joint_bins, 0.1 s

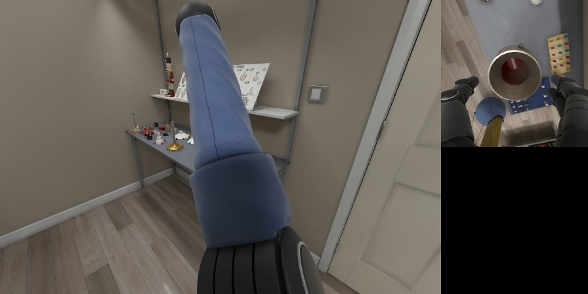R joints 149 35 103 59 67 65 -56, 462 -1034 1061, 0 0 -100, -73 -68 0, 143, tips 0 -84 177, 15 82 178, -15 82 178. Torso joints 431. Base. Head -72 22. Camera 82 -97 1283, 28 -88 -39, -95 -31 0

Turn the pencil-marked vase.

122 126 123 134 128 116 123 240 128 128 128 128 128 128 128 128 128 128 128 128 128 128 128
